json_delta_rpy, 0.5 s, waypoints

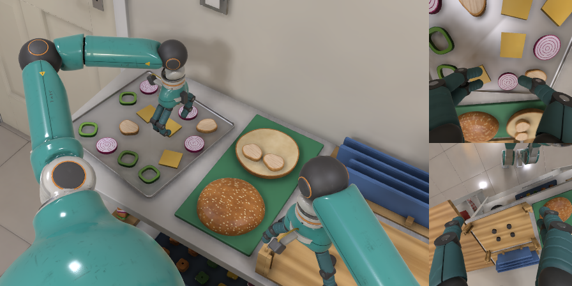R 323 -184 283, 0 0 -100, 0 100 0, 126, tips 0 -75 146, 12 74 147, -12 74 147. L 466 387 75, 1 0 -100, 98 19 1, 57, tips 0 37 135, 12 -36 137, -12 -37 137. Base. Camera -149 -472 1168, 44 50 -74, 78 -63 4

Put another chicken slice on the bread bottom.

{"right": {"position": {"x": -0.1, "y": 0.1, "z": 0.1}, "rotation": {"roll": -0.1, "pitch": 0.0, "yaw": 0.0}}, "left": {"position": {"x": -73.0, "y": 109.1, "z": -26.0}, "rotation": {"roll": -0.2, "pitch": 0.3, "yaw": 5.9}, "thumb": {"thumb_x": 0.0, "thumb_y": -0.3, "thumb_z": -0.8}, "index": {"index_x": 0.0, "index_y": -0.3, "index_z": 0.1}, "middle": {"middle_x": 0.0, "middle_y": -0.3, "middle_z": 0.1}}}
